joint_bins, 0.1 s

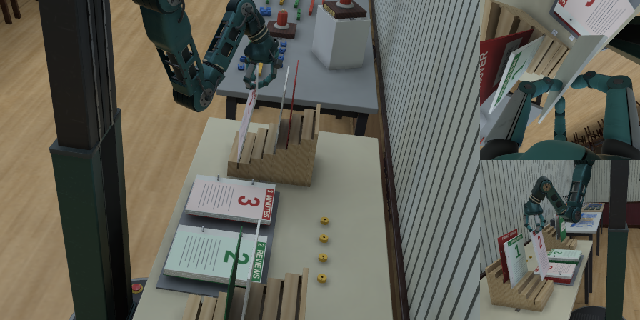R joints -63 16 123 -31 -111 -142, 290 310 1079, -5 5 -100, -99 -13 4, 21, tips 0 -4 146, 23 13 137, -23 13 138. Torso joints 819. Base. Camera 445 -1264 1900, -10 82 -57, 99 16 6

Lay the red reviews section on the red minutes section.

155 128 125 159 127 112 41 128 128 128 128 128 128 128 128 128 128 128 128 128
